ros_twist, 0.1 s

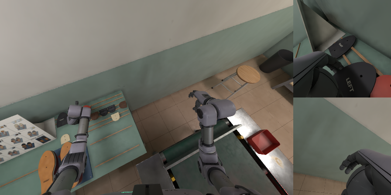R 430 -310 1057, 0 0 -100, 100 0 0, 71, tips 15 4 125, 24 89 125, 5 89 125, -11 40 66, -27 38 59. L 405 562 819, 6 -5 -100, 32 -94 7, 89, tips 14 6 125, 25 -98 126, 5 -99 125, -11 -40 61, -27 -38 56. Base. Camera 218 -2 1652, 39 -2 -92, -4 -100 0

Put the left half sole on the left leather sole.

right_twist: {linear: {x: 0.000, y: 0.000, z: 0.000}, angular: {x: 0.00, y: 0.00, z: 0.00}}
right_gripper: {position: 0.070}
right_thumb: {thumb_x: 0.000, thumb_y: 0.000, thumb_z: 0.000}
right_index: {index_x: 0.000, index_y: 0.000, index_z: 0.000}
right_middle: {middle_x: 0.000, middle_y: 0.000, middle_z: 0.000}
right_ring: {ring_x: 0.000, ring_y: 0.000, ring_z: 0.000}
right_little: {little_x: 0.000, little_y: 0.000, little_z: 0.000}
left_twist: {linear: {x: 0.001, y: 0.000, z: 0.011}, angular: {x: 0.00, y: 0.00, z: 0.00}}
left_gripper: {position: 0.074}
left_thumb: {thumb_x: 0.000, thumb_y: 0.000, thumb_z: 0.000}
left_index: {index_x: 0.000, index_y: 0.000, index_z: 0.000}
left_middle: {middle_x: 0.000, middle_y: 0.000, middle_z: 0.000}
left_ring: {ring_x: 0.000, ring_y: 0.000, ring_z: 0.000}
left_little: {little_x: 0.000, little_y: 0.000, little_z: 0.000}
cmd_vel: {linear: {x: 0.000, y: 0.000}, angular: {z: 0.00}}
